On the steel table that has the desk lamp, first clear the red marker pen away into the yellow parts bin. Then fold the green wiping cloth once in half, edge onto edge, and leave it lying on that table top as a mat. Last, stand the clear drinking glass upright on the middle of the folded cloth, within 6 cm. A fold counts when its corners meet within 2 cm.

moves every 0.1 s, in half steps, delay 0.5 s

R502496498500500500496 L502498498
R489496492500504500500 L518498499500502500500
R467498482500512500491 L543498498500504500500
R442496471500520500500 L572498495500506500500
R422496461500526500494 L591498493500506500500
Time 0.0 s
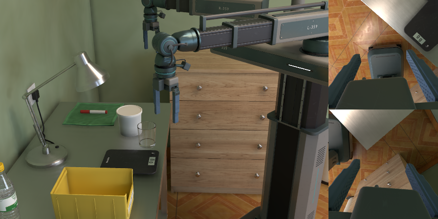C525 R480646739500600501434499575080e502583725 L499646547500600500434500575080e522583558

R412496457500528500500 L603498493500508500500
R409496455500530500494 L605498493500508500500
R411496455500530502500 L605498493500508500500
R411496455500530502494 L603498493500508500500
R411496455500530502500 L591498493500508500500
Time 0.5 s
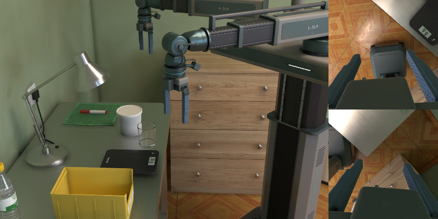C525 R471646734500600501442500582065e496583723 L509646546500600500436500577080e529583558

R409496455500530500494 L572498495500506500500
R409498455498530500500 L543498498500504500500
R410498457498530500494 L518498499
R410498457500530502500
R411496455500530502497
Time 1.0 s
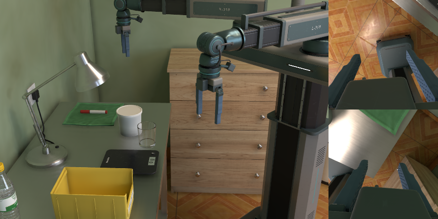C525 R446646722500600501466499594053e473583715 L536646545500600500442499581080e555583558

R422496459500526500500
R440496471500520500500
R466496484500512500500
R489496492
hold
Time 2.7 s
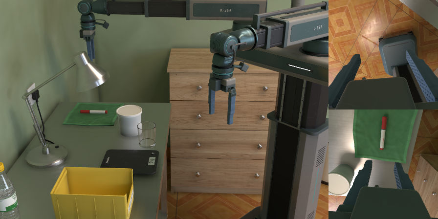C525 R410646705500600500506500600038e436583700 L544646544500600500444500583080e564583558

R504524501e500528500 L502526498e498528502
R502532500e498536500 L502534500e498536502
R502542500e498542500 L502542500e500542502
R502548500e500544500 L504550501e500544502
R504556499e500546500 L504558501e500546502
R504556499e500546500 L504558501e500546502
R502554498e500546500 L502556498e498546500
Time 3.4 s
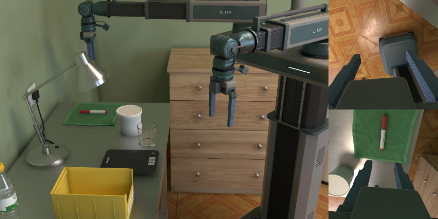C525 R410649705500600500506500600038e436586700 L544649544500600500444500583080e565586558

R502556500e498546500 L502558498e498546500
R502554500e500546500 L502556498e500546500
R504554501e500546500 L504556501e500546502
R504554501e500546500 L504556501e500546502
R504554501e500546500 L504556501e500546502
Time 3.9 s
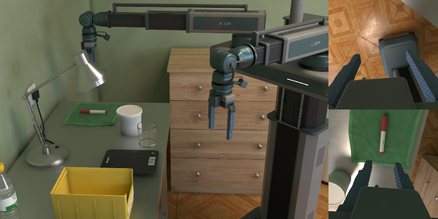C525 R410661705500600500506500600038e436598700 L544661544500600500444500583080e565598559

R502556500e500546500 L502558500e498546502
R502556500e500546500 L502558500e498546502
R502556498e500546500 L502556498e498546500
R504554499e500546500 L504556499e500546500
R504556499e500546500 L504556501e500546502
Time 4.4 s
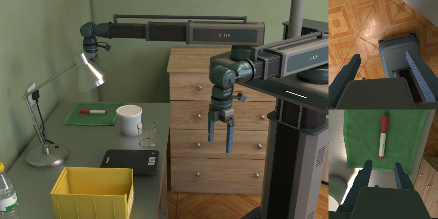C525 R410674705500600500506500600038e436611700 L544673544500600500444500583080e565611558

R502556500e500546500 L502558500e500546502
R502554500e498546500 L502556500e498546502
R502556500e500546500 L502556498e500546500
R502554500e500546500 L504556501e500546502
R502554500e500546500 L502556500e500546502
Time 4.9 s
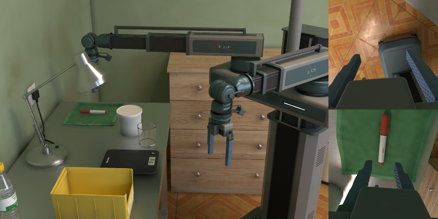C525 R410686705500600500506500600038e436623700 L544686544500600500444500583080e565623558

R504552501e500546500 L502552500e498546502
R504544501e500546500 L502546498e498546500
R502532498e500536500 L504534499e500536500
R502518498e498522500 L504520501e500522502
hold
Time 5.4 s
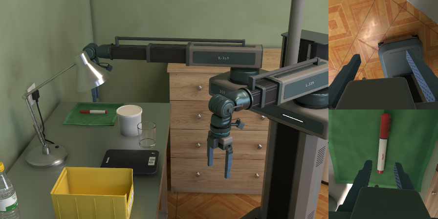C525 R410699705500600500506500600038e436636700 L544698544500600500444500583080e565636558

hold
hold
R502496500 L502498498
R502498500
R502500500 L502502500
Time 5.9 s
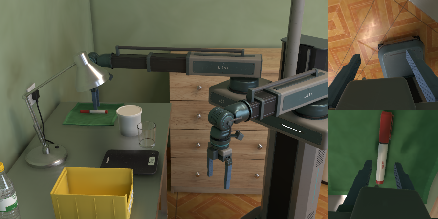C525 R410709705500600500506500600038e436646700 L544709544500600500444500583080e565646558

R502502500 L502504500
R502502500 L502504500
R502504500 L502504498
R504504501 L502506500
R504506499 L502508500
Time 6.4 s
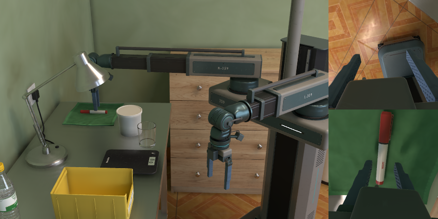C525 R410709705500600500506500600038e436646700 L544709544500600500444500583080e565646558

R502506498 L502508500
R502506500 L504508499
R502506500 L504506501
R502504500 L502506500
R502504498 L502506500
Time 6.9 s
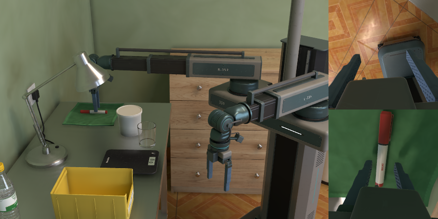C525 R410711705500600500506500600038e436648700 L544711544500600500444500583080e565648558

R502504500 L502504498
L502504500
R502500500
hold
hold
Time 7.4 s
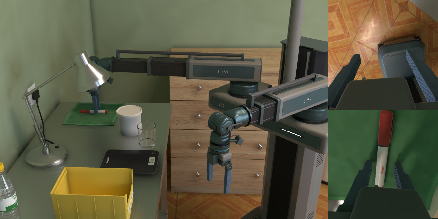C525 R410713705500600500506500600038e436650700 L544713544500600500444500583080e565650558

hold
R504496501500500500462
hold
hold
hold
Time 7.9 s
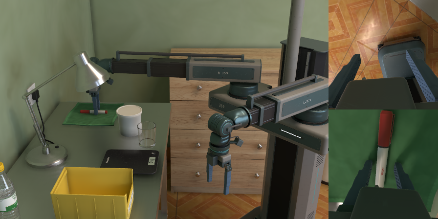C525 R410714705500600500506500600038e435651700 L544714544500600500444500583080e564651559

R502496498
hold
hold
hold
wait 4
R502490500 L502492498
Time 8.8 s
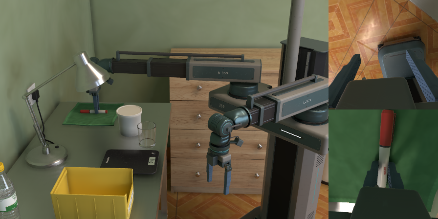C525 R410714705500600500506500600015e436651700 L544714544500600500444500583080e564651559

R502480500e500484500 L502482498e500484502
R502468500e500472500 L504468501e500472502
R502456500e500462500 L504458501e500462502
R504446501e500456500 L502448500e500456502
R504438501e502454500 L502438498e498454502
R502438500e500454500 L502440500e500454502
R502436498e500454500 L504438501e500454502
R502438498e500454500 L502440500e500454502
R502436498e500454500 L502438498e500454500
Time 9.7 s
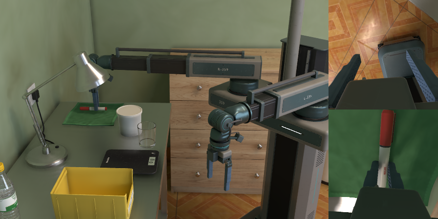C525 R410709705500600500506500600015e435646700 L544709544500600500444500583080e565646559

R502438500e500454500 L502438498e500454500
R504438501e500454500 L504440501e500454502
R504436501e502454500 L504438501e500454502
R502436500e500454500 L502438500e500454502
R502436500e500454500 L502438498e498454502
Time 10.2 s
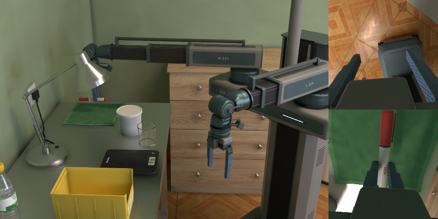C525 R410696705500600500506500600015e435633700 L544696544500600500444500583080e565633559

R502438500e500454500 L502440500e500454502
R504438499e500454500 L504438501e500454502
R504438499e500454500 L504440501e500454502
R502442498e500454500 L504444499e500454500
R502452500e500456500 L502454498e498456500
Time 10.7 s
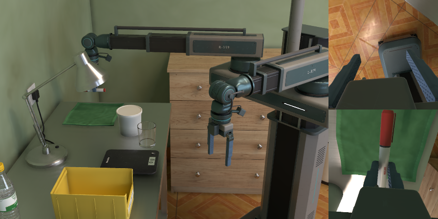C525 R410684705500600500506500600015e435621700 L544684544500600500444500583080e565621558

R502466500e500470500 L502468500e498470502
hold
hold
hold
hold
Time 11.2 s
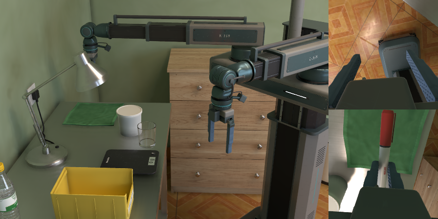C525 R410671705500600500506500600015e436608700 L544671544500600500444500583080e565608558

hold
R520496477
R537496452
R554496429
R562496416
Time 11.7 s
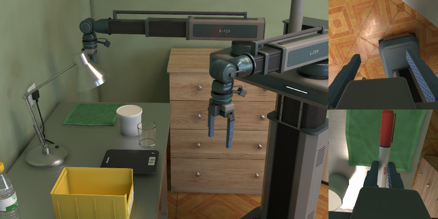C525 R410668705500600500506500600015e435605700 L544668544500600500444500583080e565605559

R566496409
R566496409
R566496409
R568496409
R568496409
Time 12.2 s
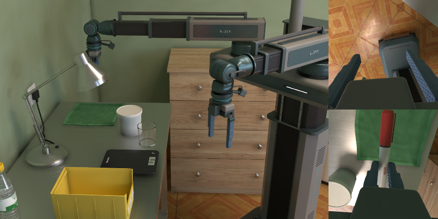C525 R418668694500600500506500600015e442605693 L544668544500600500444500583080e565605559

R565496410
R565496410
R565496410
R566496409
R566496409
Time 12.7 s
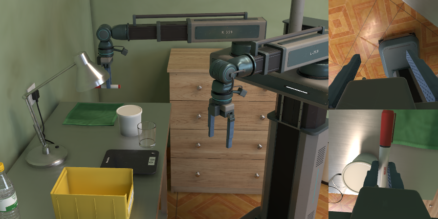C525 R435668669500600500506500600015e459605672 L544668544500600500444500583080e565605559

R566496409
R564496410
R560496407
R554496406
R548496405
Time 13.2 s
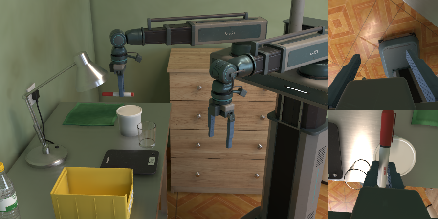C525 R451668645500600500506500600015e475605653 L544668544500600500444500583080e565605559

R541496402
R531496400
R519496400
R507496398
R497496396500500500500
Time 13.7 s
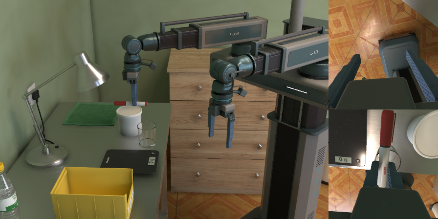C525 R467668620500600500506500600015e489605633 L544668544500600500444500583080e565605559

R489496396
R481496397
R473496395
R468496396
R464496398
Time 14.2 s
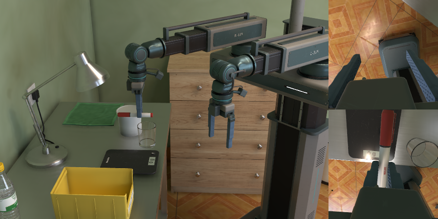C525 R472668593500600500506500600015e493605611 L544668544500600500444500583080e565605559

R464496398
R462496397
R462496397
R462496397
R462496397
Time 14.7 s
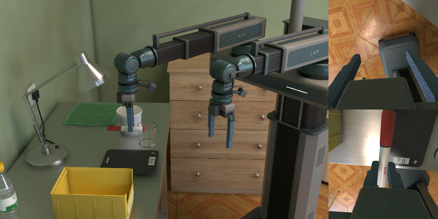C525 R465668565500600500506500600015e485605585 L544668544500600500444499583080e565605559

R462496397
R463496402
R470496419
R480496441
R491496470
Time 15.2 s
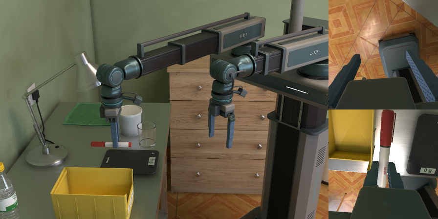C525 R455668537500600500506500600015e474605559 L544668544500600500444499583080e565605559

hold
hold
hold
R500496502
hold
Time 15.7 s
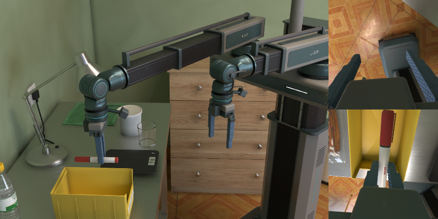C525 R447668516500600500506500600015e464605536 L544668544500600500444499583080e565605559

R502498502 L502500500
R502506502e500510500 L502508500e498510500
R502518502e498522498 L502520502e498522500
R502530500e498534498 L502532502e498534502
R502542500e498542498 L502542502e498542500
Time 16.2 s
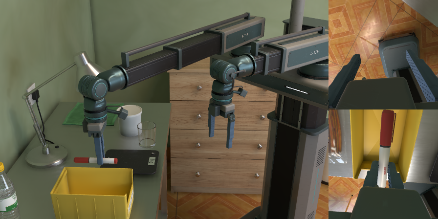C525 R447668516500600500506500600015e464605535 L544668544500600500444499583080e565605559

R502550500e498546498 L502552500e498546500
R502556502e498546500 L502558500e498546500
R502554502e498546500 L502554500e498546500
R500554502e498546500 L502556502e498546500
R500554502e498546498 L500554502e498546502
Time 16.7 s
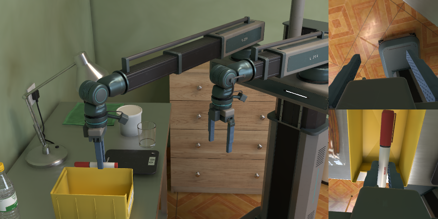C525 R447673516500600500506500600015e464609535 L544673544500600500444499583080e565609559

R502556502e498546498 L500556502e498546502
R502554500e500546498 L502556502e498546500
R502552500e498546498 L502554502e498546500
R502554500e498546498 L502556500e498546500
R502554502e500546500 L502556500e498546500
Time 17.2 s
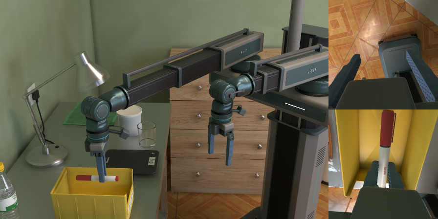C525 R447686516500600500506500600015e464621535 L544686544500600500444499583080e565621559

R502554502e498546500 L502554500e498546500
R502552502e498546500 L502554502e498546500
R500554502e498546498 L502556502e498546500
R500552500e498546498 L502552502e498546500
R502544500e498546498 L500546500e498546500
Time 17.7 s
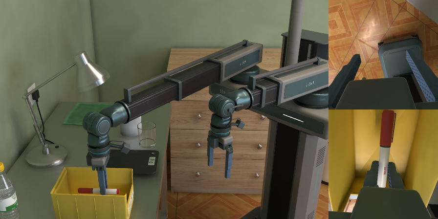C525 R447698516500600500506500600015e464634535 L544698544500600500444499583080e565634559

R502532500e500536498 L500532500e498536500
R502514502e500518500 L502514500e498518500
L502500502
hold
hold
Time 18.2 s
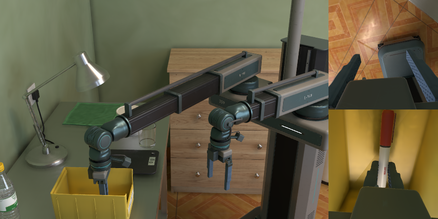C525 R447711516500600500506500600015e464646535 L544711544500600500444499583080e565646559

hold
R502496500500500500513
hold
hold
hold
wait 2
